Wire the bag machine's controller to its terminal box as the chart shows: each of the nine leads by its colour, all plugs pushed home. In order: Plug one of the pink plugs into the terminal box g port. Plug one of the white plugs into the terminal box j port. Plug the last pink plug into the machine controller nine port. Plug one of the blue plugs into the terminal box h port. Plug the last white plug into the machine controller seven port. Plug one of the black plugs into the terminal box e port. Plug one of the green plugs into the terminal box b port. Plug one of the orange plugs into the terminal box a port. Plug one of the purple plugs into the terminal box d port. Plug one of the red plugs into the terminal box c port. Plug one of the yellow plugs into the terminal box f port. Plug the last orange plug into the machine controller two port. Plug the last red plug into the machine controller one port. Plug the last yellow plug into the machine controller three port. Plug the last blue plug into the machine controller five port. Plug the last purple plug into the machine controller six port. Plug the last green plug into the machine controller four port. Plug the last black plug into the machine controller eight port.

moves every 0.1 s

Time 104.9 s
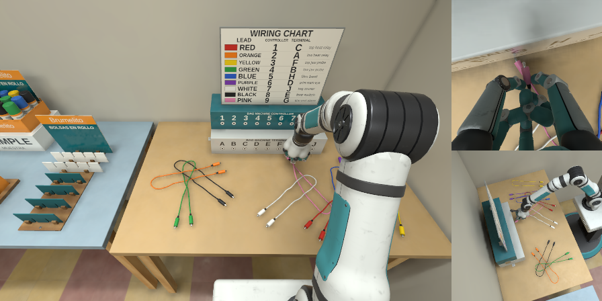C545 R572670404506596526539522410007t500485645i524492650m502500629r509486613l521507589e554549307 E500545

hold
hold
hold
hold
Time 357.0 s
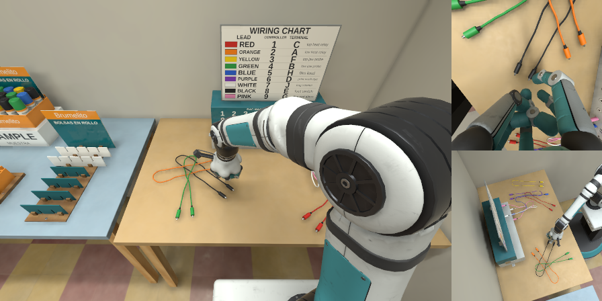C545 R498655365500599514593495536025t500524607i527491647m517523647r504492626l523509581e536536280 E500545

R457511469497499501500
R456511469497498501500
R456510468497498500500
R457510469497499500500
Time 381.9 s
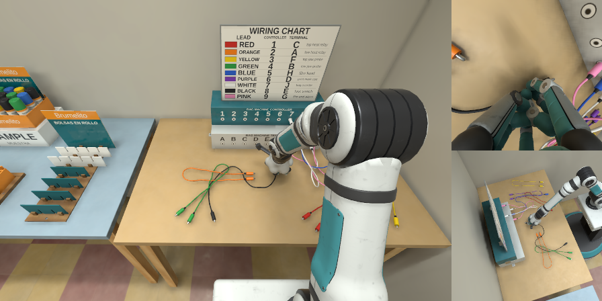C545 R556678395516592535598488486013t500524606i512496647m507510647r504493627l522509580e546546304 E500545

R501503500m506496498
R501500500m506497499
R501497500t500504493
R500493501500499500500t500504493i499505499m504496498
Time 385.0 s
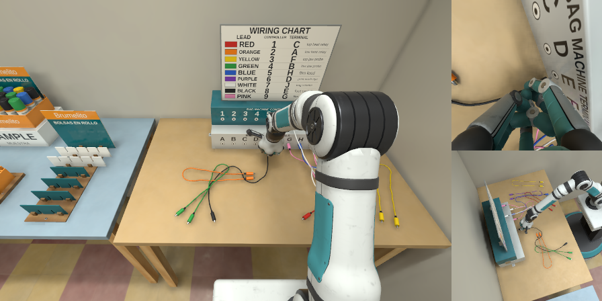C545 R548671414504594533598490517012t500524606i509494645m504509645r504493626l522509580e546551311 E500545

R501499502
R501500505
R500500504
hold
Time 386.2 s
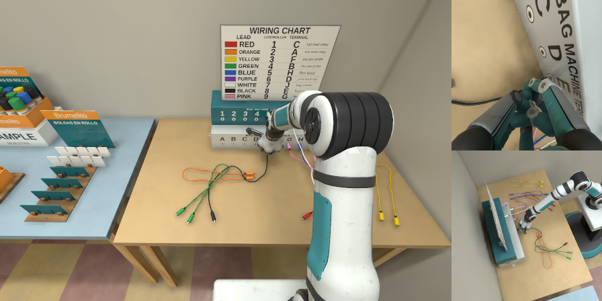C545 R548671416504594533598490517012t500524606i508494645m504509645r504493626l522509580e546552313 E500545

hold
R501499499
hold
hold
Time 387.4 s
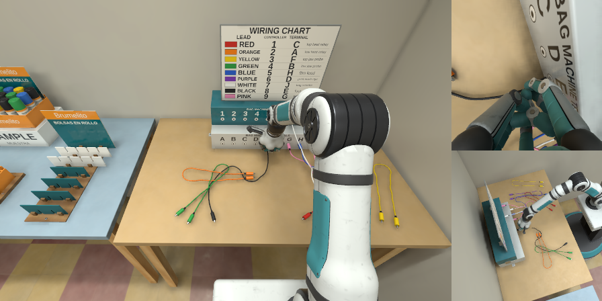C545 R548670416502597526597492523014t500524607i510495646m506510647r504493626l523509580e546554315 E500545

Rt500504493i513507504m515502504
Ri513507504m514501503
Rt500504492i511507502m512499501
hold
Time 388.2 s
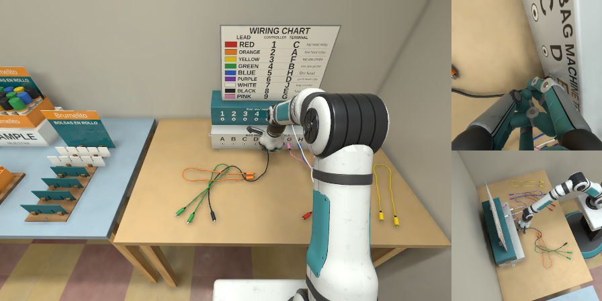C545 R548670416502597525597492524016t500524607i514496647m510512648r504493626l523509580e546554315 E500545

hold
Rt500504493i496500499m496495499
Ri494501498m494494498
Ri493501498m494494498
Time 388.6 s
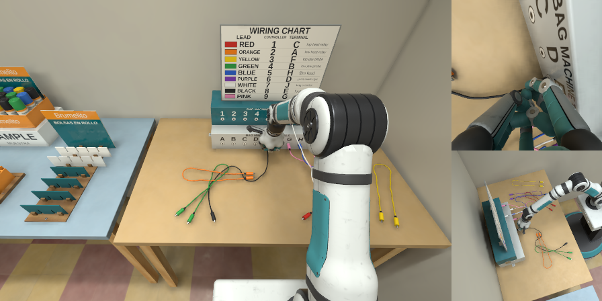C545 R548670417502597525597492524013t500524606i509494646m504510647r504493627l522509580e546554315 E500545

Rt500504492i496504499m497493497
Ri500506500m501494497
Ri504508500m506495498
hold
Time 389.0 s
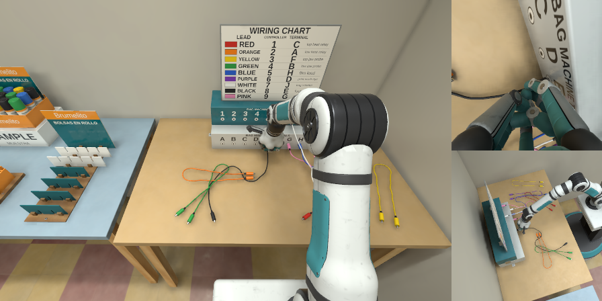C545 R548670417502597526597492524013t500524607i509495647m504510646r504493626l523509580e546554315 E500545

hold
Rt500504493i506498500m504505501
Ri506497500m503506501
Rt500504492m503506500
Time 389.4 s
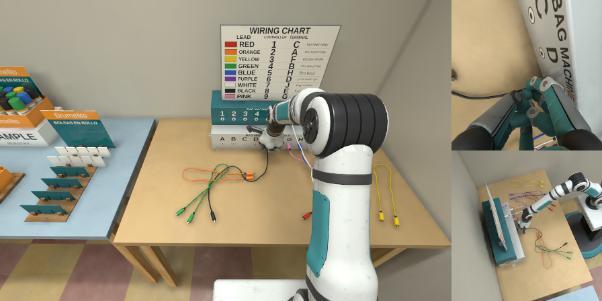C545 R548670417502597526597492524016t500524606i513493646m507514647r504493627l522509580e546554315 E500545

Ri506497500m503506500
Ri507499500m504505500
Rt500504493i507500500m505504500
Rt500504493i508500501m506504500
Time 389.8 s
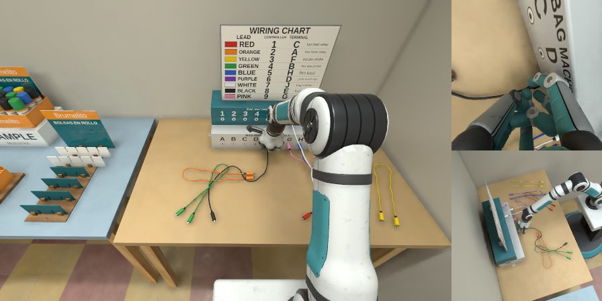C545 R548670417502597526597492524020t500524607i520492646m511519646r504493626l523509580e546554315 E500545

Rt500504493i506500501m505503500
hold
hold
R501499494502497500500
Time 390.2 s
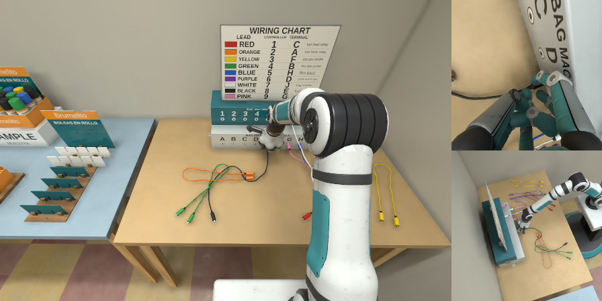C545 R548670417502597526597492524023t500524609i525491647m515522646r504492626l523509580e546554315 E500545

R502500489503495500500
R502503490504496500500
R501506494504498500500
R501506499503500500500
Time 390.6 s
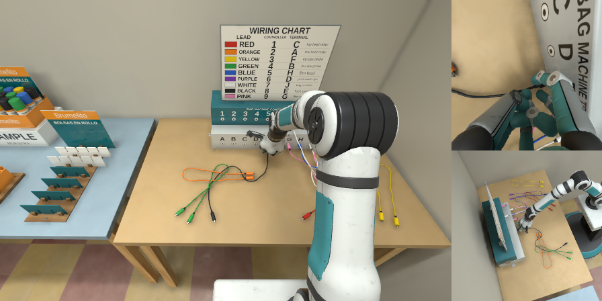C545 R548672414501595531595490528023t500524607i525491647m515522646r504493626l522509580e547552312 E500545

R501503503
R500501503501500500500
hold
hold
R501498499
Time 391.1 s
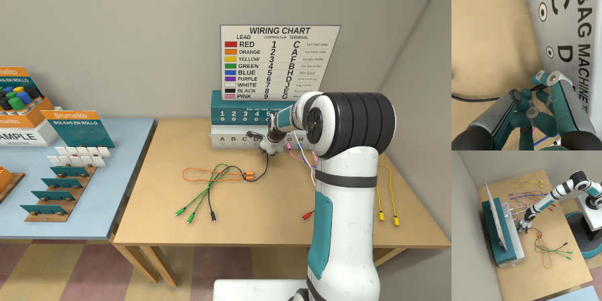C545 R548672415501595533595490528023t500524609i525491647m515522646r504492626l523509580e547552313 E500545

hold
hold
Ri494503500m497494501
Rt500504493
Ri494502500m496494501
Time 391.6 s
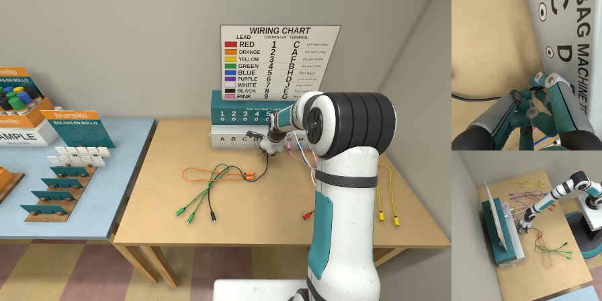C545 R548672415501595533595490528021t500524607i521493647m513518648r504493626l522509580e547552313 E500545

Rt500504493i494502500m496495500
Ri494502500m496495500
Ri494503500m496494500
Ri494503500m496494500
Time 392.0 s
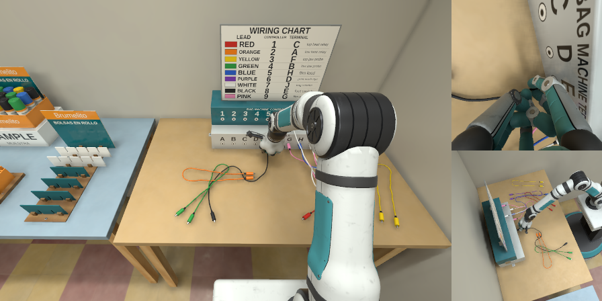C545 R548672415501595533595490528017t500524609i516494648m509514649r504492626l523509580e547552313 E500545

Ri494503499m497494499
Ri494503499m498493499
Ri494504499m498492499
Ri495505499m498492498
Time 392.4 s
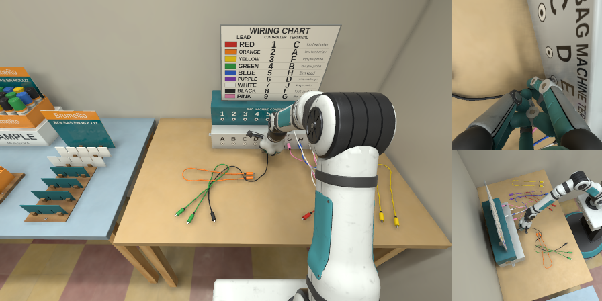C545 R548672415501594533595490528016t500524607i514494650m508512650r504493626l522509580e547552313 E500545

Ri494506498
Ri493507497m499492497
R501498500
R502496503
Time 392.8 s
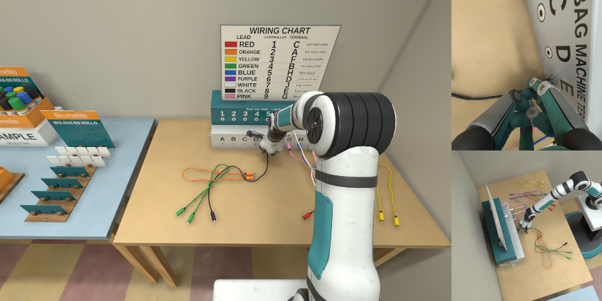C545 R548672416501595533595490528015t500524608i512495650m507512650r504493626l523509580e547552313 E500545

R502495506
R502495508
R502495509
R501495510t500504492i501508499m505494499
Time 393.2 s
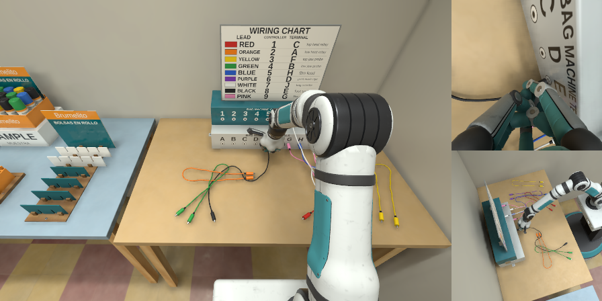C545 R549671418501595532595490528012t500524607i505493647m501510648r504492626l522509580e547553315 E500545

R501496509t500504493i501508499m505494500
Ri502509500
R501497506t500504493r507494489
hold
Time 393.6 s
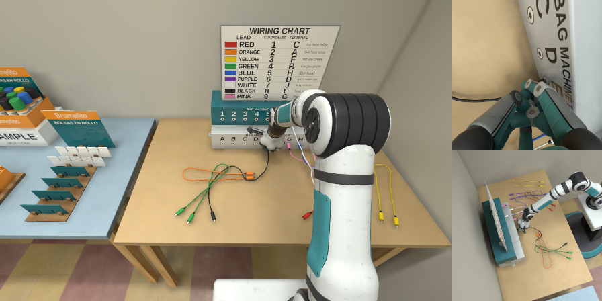C545 R549670419501595532595490528011t500524606i504491647m499508647r503492626l522509580e547554315 E500545

Rt500503492m508496500
hold
hold
Rt500504493
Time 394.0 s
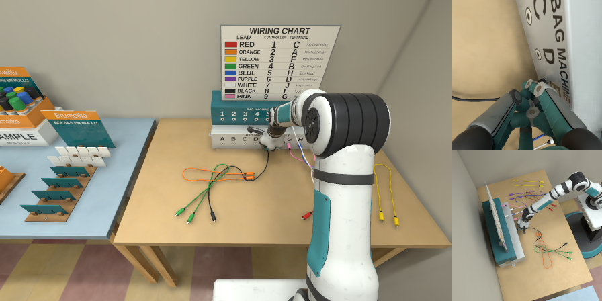C545 R549670420501595532595490528011t500524606i505492647m500508647r503492625l523509580e547554315 E500545

Rt500504494
hold
hold
Rt500504493
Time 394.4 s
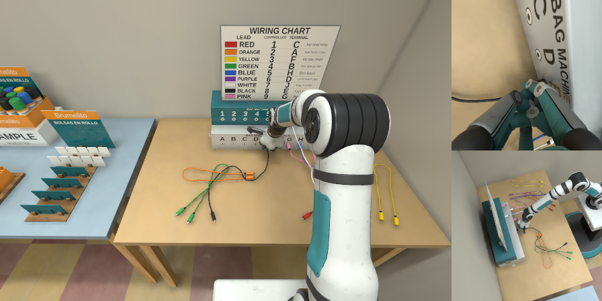C545 R549670420501595532595490528011t500524606i505492647m500508647r503492626l522509580e547554315 E500545

Rt500504493
hold
R501497504
R500497505t500504494
Rt500504493
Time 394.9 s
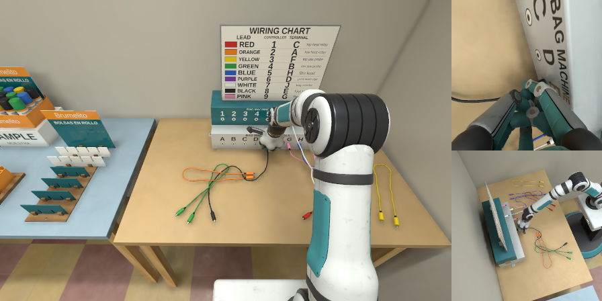C545 R548670420501595532595490528011t500524607i505492647m499508647r503492626l522509580e547554316 E500545

hold
Rt500503493
Rt500503493
hold
Rt500504493
Rt500504494
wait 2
R501498500t500504493
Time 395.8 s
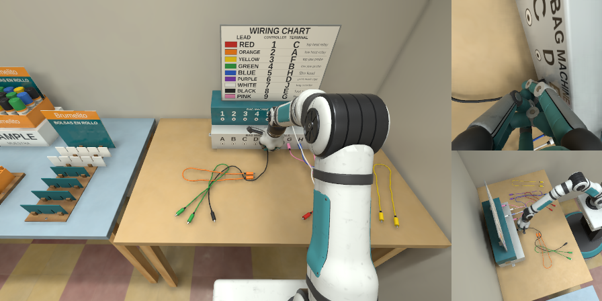C545 R548670420501595532595490528011t500524606i505492647m500508647r503492626l522509580e547554316 E500545

R501499496t500503493
R501499494
R501499493t500504493
R501499493i497507498m502493498
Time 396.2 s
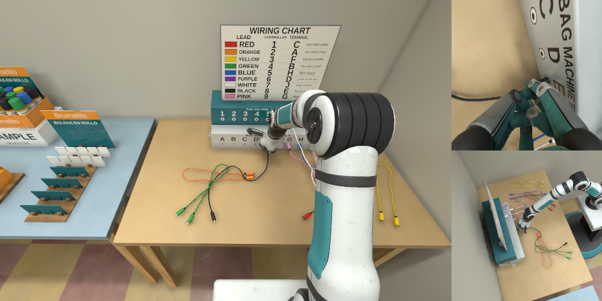C545 R548670417501594533595490528014t500524607i511495650m506511650r504492626l523509580e547553313 E500545

R501500494t500504494i494506496m499492497
Rt500504493i491506495m496490495
Rt500503493
R501499497
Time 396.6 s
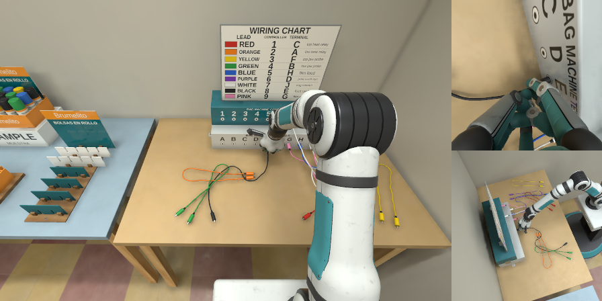C545 R548670417501594533595489528014t500524606i512494650m507512650r504493626l522509580e547552312 E500545

hold
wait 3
Rt500504494i507499501m504505501
Rm505505501
hold
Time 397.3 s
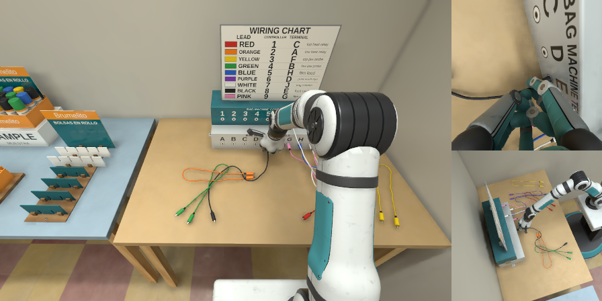C545 R548670416501594533595490528016t500524607i514494651m508513650r504492626l522509580e547552312 E500545

Rt500504492i507499500m504504500
Ri502500499m501501499
Ri502500499m501502499
Ri498501498m499499498
Rt500504493
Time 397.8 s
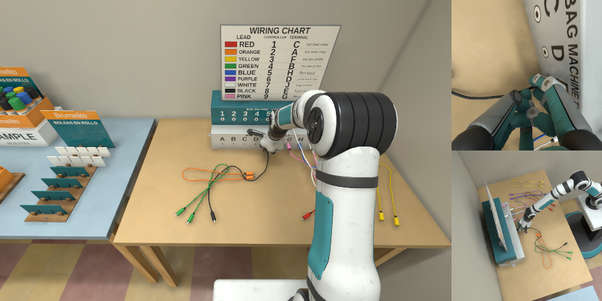C545 R548670416501595533595490528019t500524606i520493650m511517650r504493626l523509580e547552312 E500545

Rt500504493
Ri500500499m500500499
Rt500504493i501500498m501500499
Rm501501499
R501498498m501501499
